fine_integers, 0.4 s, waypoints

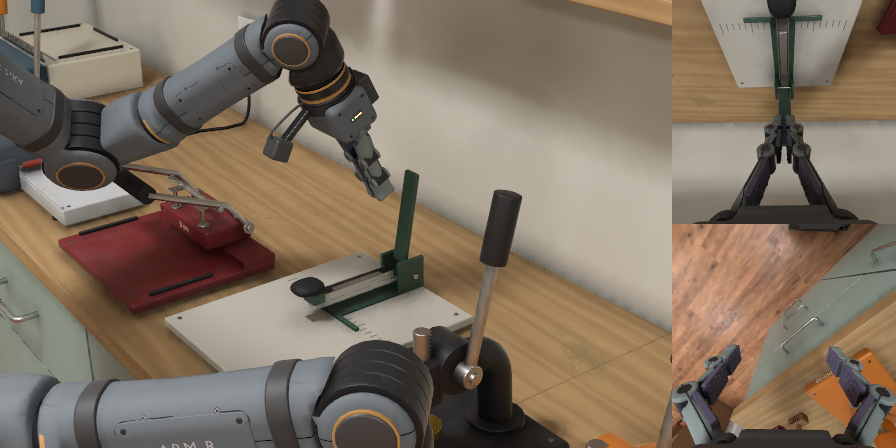R 641 -216 64, 0 0 -100, 0 100 0, 106. L 539 435 167, 32 32 -89, -71 70 0, 3. Camera 740 -789 685, -18 89 -42, 98 19 -3
64145,-21619,6383,-1,-31399,18,10595,53887,43455,16651,-10384,24911,2423,262

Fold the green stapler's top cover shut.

64150,-21636,6375,1,-31405,1,10597,59242,48913,19340,-10529,25212,2283,0
